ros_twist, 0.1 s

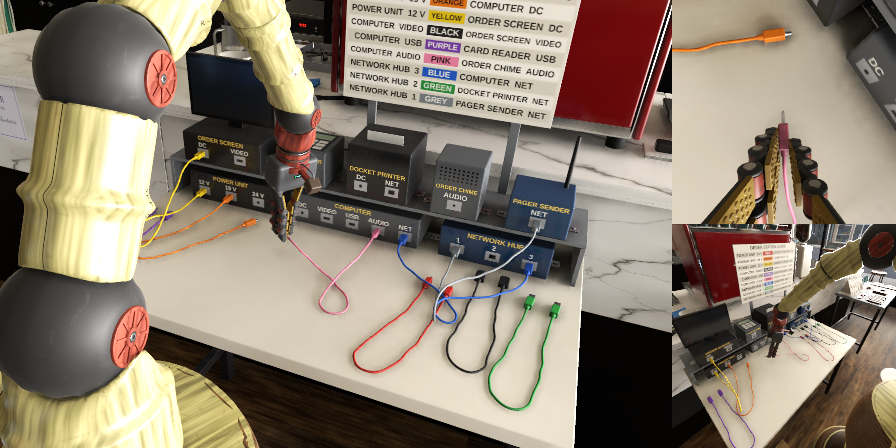R 585 364 61, 3 19 -98, 99 -15 0, 10. Base. Camera -83 -434 682, 62 60 -51, 71 -70 3

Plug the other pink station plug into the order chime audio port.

twist: {linear: {x: 0.011, y: -0.021, z: 0.213}, angular: {x: 0.00, y: -0.03, z: -0.44}}
gripper: {position: 0.000}
cmd_vel: {linear: {x: 0.000, y: 0.000}, angular: {z: 0.00}}
